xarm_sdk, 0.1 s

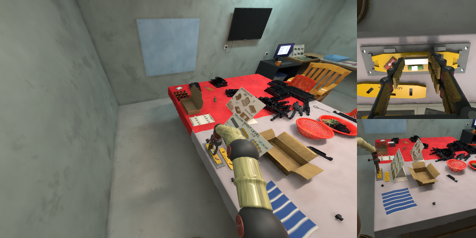R 731 296 57, -1 0 -100, 65 76 -1, 51. Base. Camera 53 240 974, 64 39 -66, 52 -85 0
arm.set_servo_cartesian([730.8, 295.7, 56.6, -179.5, -0.2, 139.7])
arm.set_gripper_position(328)
base.move(0.0, 0.0, 0.0)

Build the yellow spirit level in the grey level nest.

arm.set_servo_cartesian([730.7, 295.9, 53.3, -179.5, -0.2, 139.7])
arm.set_gripper_position(266)
base.move(0.1, 0.1, 0.0)
